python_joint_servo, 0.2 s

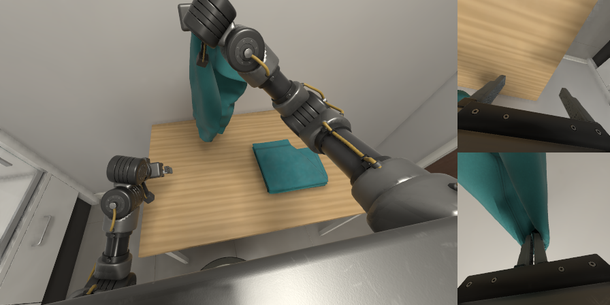R joints 69 5 -45 100 -2 -92 48, 708 -49 594, 97 1 -26, 0 100 0, 4. L joints 9 4 -14 120 -2 -101 17, 508 200 174, 47 0 -88, 0 100 0, 110. Torso joints 875. Base. Head -10 53. Camera 123 -13 762, 59 -11 -80, -18 -98 0
right.servo_j([1.209, 0.094, -0.791, 1.745, -0.036, -1.605, 0.835])
right.gripper.move(0.004)
left.servo_j([0.161, 0.076, -0.245, 2.102, -0.037, -1.765, 0.293])
left.gripper.move(0.110)
torso.move(0.875)
base.move(0.000, 0.000, 0.000)
head.move(-0.183, 0.930)

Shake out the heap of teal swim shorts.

right.servo_j([1.263, 0.031, -0.699, 1.706, -0.055, -1.645, 0.758])
right.gripper.move(0.000)
left.servo_j([0.157, 0.075, -0.240, 2.106, -0.035, -1.764, 0.287])
